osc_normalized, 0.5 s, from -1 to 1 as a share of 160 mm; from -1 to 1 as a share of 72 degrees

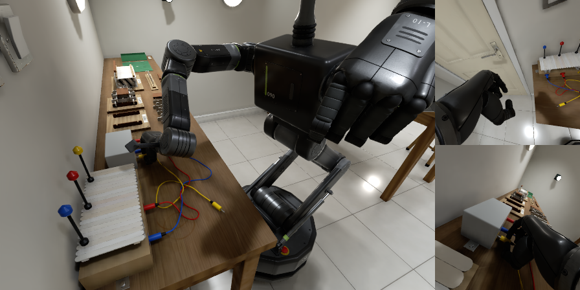R 559 -120 20, 25 -36 -90, -12 -93 34, 0, tips 18 36 105, 19 57 108, 7 44 65, -10 43 58, -22 41 52. L 440 344 313, 6 -22 -97, -96 -27 0, 8, tips 17 -30 107, 18 -63 108, 6 -43 74, -10 -40 66, -21 -39 60. Base. Camera 672 456 450, -47 -68 -57, -83 55 2

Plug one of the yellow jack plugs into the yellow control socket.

[0.063, -0.012, 0.007, 0.000, 0.000, 0.000, 0.99, 0.009, 0.044, -0.043, 0.012, -0.035, -0.044, 0.000, 0.007, -0.002, 0.002, 0.001, -0.007, -0.001, 0.001, -0.007, -0.009, 0.001, 0.003, 0.000, 0.000, 0.000, 0.82, 0.000, 0.000, 0.000, 0.000, 0.000, 0.000, 0.000, 0.000, 0.000, 0.000, 0.000, 0.000, 0.000, 0.000, 0.000, 0.000, 0.000, 0.000]
